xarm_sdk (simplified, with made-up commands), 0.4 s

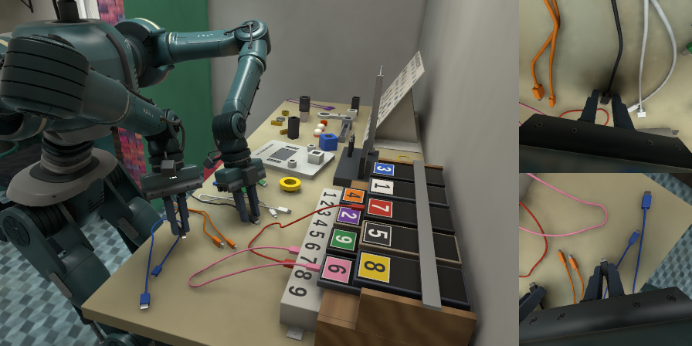R 346 -152 53, 25 -23 -94, -68 -73 0, 11. L 446 -6 16, 29 -15 -94, 46 89 0, 24. Base. Camera 701 -718 503, -28 85 -45, 95 31 1
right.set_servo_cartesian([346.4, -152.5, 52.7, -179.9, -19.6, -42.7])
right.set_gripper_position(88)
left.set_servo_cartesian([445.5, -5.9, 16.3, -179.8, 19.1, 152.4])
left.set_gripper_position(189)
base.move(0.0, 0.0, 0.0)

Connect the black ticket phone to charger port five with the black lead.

right.set_servo_cartesian([346.4, -152.6, 52.7, -179.9, -19.6, -42.7])
right.set_gripper_position(2)
left.set_servo_cartesian([445.3, -6.0, 13.6, -179.8, 19.2, 152.5])
left.set_gripper_position(4)
